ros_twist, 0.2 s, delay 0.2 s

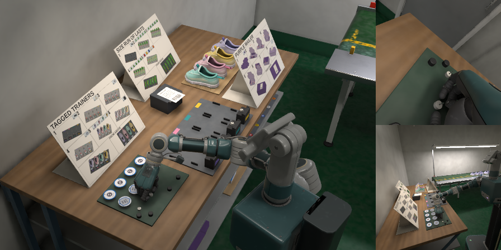R 560 23 823, 1 0 -100, -26 97 0, 13, tips 18 27 106, 18 66 107, 6 44 74, -10 40 66, -22 39 59. Base. Camera -296 718 2115, 52 -55 -65, -72 -69 0

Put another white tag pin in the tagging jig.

twist: {linear: {x: 0.002, y: 0.001, z: 0.002}, angular: {x: 0.00, y: 0.00, z: 0.00}}
gripper: {position: 0.006}
thumb: {thumb_x: 0.000, thumb_y: 0.000, thumb_z: 0.000}
index: {index_x: 0.003, index_y: -0.011, index_z: 0.001}
middle: {middle_x: 0.000, middle_y: 0.000, middle_z: 0.000}
ring: {ring_x: 0.000, ring_y: 0.000, ring_z: 0.000}
little: {little_x: 0.000, little_y: 0.000, little_z: 0.000}
cmd_vel: {linear: {x: 0.000, y: 0.000}, angular: {z: 0.00}}
